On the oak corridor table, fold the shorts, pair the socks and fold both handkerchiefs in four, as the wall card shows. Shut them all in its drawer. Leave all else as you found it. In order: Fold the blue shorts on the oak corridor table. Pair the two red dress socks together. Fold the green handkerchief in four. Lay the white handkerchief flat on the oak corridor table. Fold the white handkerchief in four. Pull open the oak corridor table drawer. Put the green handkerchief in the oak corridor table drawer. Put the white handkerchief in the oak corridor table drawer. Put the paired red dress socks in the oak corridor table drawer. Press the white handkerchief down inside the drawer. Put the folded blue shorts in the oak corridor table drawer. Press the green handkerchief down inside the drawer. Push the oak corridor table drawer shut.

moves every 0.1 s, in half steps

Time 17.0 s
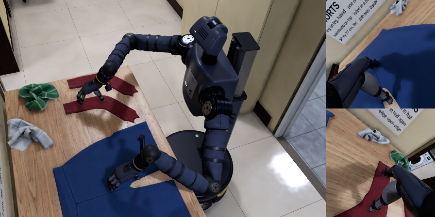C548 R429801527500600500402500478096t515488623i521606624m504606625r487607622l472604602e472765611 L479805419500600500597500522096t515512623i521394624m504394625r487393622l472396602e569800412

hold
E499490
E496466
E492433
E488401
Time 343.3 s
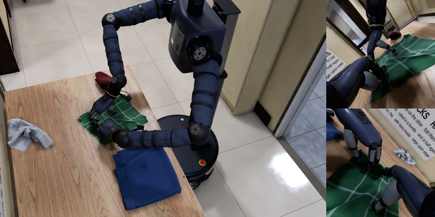C548 R447808505498600499424498435096t515491623i521606624m504606626r488606621l472604602e450725593 L455807484477593530557538427007t515463624i521441625m504442625r487441622l473439609e550746441

hold
Rt500501500 Lt500502501
Lt500503501
hold
Lt499504501
hold
Rm500500499 Lt499505501
R499502502 L500506500
R499500502 Lt500505501
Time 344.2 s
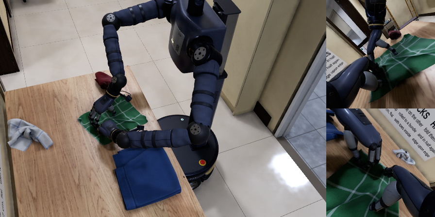C548 R447808505498600499424498435096t515492623i521606624m504606625r488606621l472604602e450725593 L455807484477593530557538427006t515463624i521441625m504442625r487441622l473439609e550746441

Lt499506501
R498498499
hold
R501500498t500498500 Lt499507502
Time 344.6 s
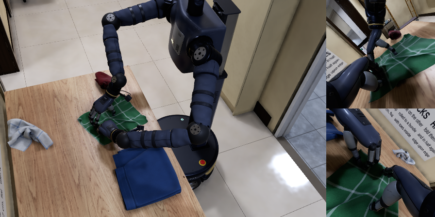C548 R447808506498600499424498435096t515492623i521606624m504606625r488606621l472604602e450725594 L455807484477593530557538427007t515463624i521441625m504442625r487441622l473439609e550746441

Rt500497500
Rt500496500
R498500499
R493500506 Lt499507502
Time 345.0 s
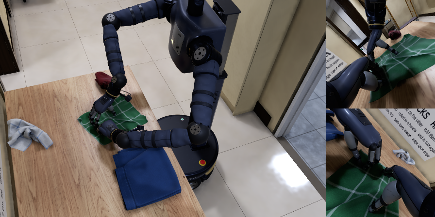C548 R447808505498600499424498435096t515488623i521606624m504606625r488606621l472604602e450725593 L455807484477593530557538427007t515463624i521441625m504442625r487441622l473439609e550746441

R486500514 Lt499508502
R478500524
R471502531e488490530
R470502533e488486530
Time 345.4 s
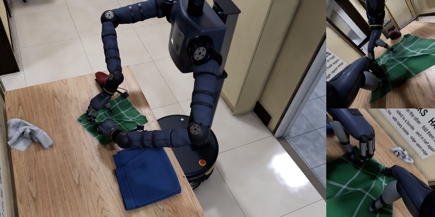C548 R442808511498600499424498435096t515488623i521606624m504606625r488606621l472604602e449724598 L455807484477593530557538427007t515464624i521441625m504442625r487441622l473439609e550746441

R470500533 Lt498509501
R470500533
R470500533e491506539
R472500532e493516546
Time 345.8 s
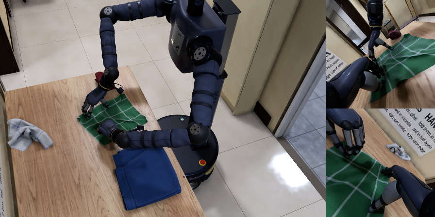C548 R436808518498600499424498435096t515488623i521606624m504606625r488606621l472604602e446723606 L455807484477593530557538427008t515464624i521441625m504442625r487441622l473439609e550746441

R472502532
R470502533
R470502533 Lt499509502
R470500533
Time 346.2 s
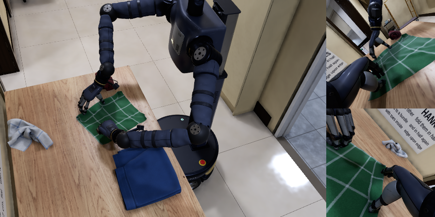C548 R430808525498600499424498435096t516488623i521606624m504606625r488606621l472604602e445724614 L455807484477593530557538427008t515464624i521441625m504442625r487441622l473439609e550746441

R470500533t499500500
R470500533
R471500531 Lt498509503
R474500528e498488523
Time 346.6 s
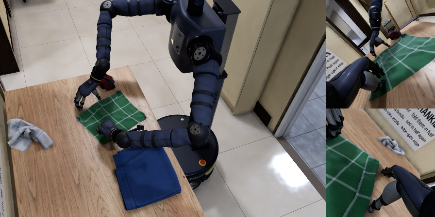C548 R424808533499600499424498435096t515488623i521606624m504606625r488606621l472604602e445724620 L455807484477593530557538427008t515464624i521441625m504442625r487441622l473439609e550746441

R476502527
R482500519
R485502516
hold
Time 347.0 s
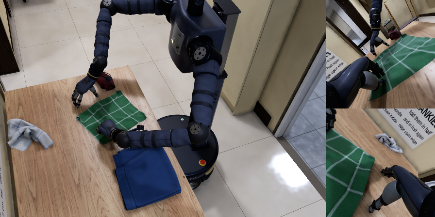C548 R420808537498600499424498435096t515488623i521606624m504606625r488606621l472604602e444722624 L455807484477593530557538427008t515464625i521441625m504442625r487441622l473439609e550746441

R497502503 Lt498510501
hold
hold
R506484500500506500500t500502500i500495501m500496500r500497500l500498501 L501498498t498513501i500498500m500498500r500497500l500498500
R514466501500512500500t500510501i500485501m500488500r500488500l500492504 L501486498t499522500i500490500m500489500r500489500l500491500
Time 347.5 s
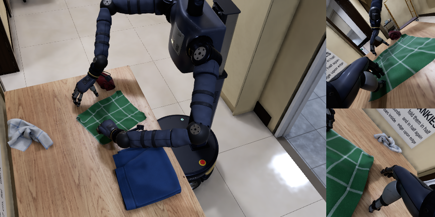C548 R421806537498600499422498437096t515490623i521602625m504604625r488604621l473602604e444722625 L455806484477593530557538427015t514470625i521440625m504440625r487440622l472438609e550746441

R523454502500516500500t500512501i500485501m500487500r500487500l500490505 L503476497t499522499i500490500
R530454505500518500500t500515501i500488500m500487501r500487500l500489504e498476499 L503470499t500514499l500492500
R535470505500522500500t500513500i500488500m500487500r500487500l500488502 L499476502499496497500t501497500i500497500
R535488505500524500500t500513500i500488500m500488500r500487500l500489501 L494486504496492494500t501490500
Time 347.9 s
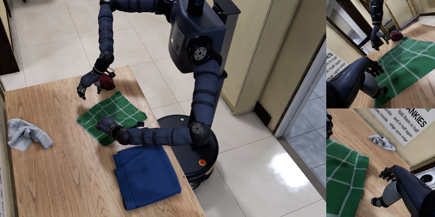C548 R427798538498600499414498450063t515507624i521584625m504586625r488586621l473585609e444718626 L455802484478593528559536427038t514484624i521431625m504431625r487431622l472429609e551743439

R535498503501526498500t500513500i500488500m500488500r500488500l500488500 L490490503494490493500t501490500
R537500504501526498500t500512500i500489500m500488500r500488500l500490500 L488492504494490493500
R540500503500526500500t500510500i500495500m500490500r500495500l500495500 L483492504492488493500
R540498501500526500500t500502500i500496500m500495500r500495500l500497500 L480494507493488491500t500499500
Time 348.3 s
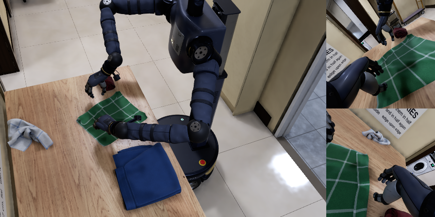C548 R435798539498600499405498467037t515521624i521572625m504572625r488574621l473575609e444720622 L452800484481596522566529431031t515476624i521431625m504431625r487431622l472428609e549740439

R540498501502526501500t500503500m500497500r500497500e502508467 L477494508495488492500
R541500499502526501500t500501500i500498500m500499500e503510465 L475494510494488493500
R543500500500526500500t501508498i500495499m500497499e504514467 L473494509494488493500
R543500500500526500500t500502500i500499500m500499500e505514465 L472494511494488493500
